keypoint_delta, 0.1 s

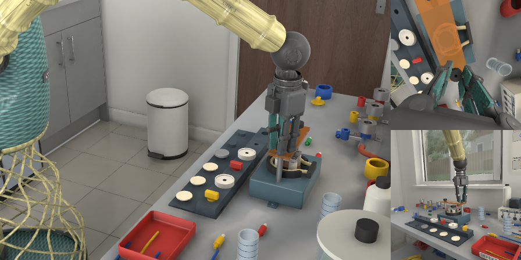R 215 585 1110, 1 100 0, 51 0 -86, 24. Camera 747, 0 45 90, 100 -1 0

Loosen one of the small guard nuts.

R499501499491499483510499520
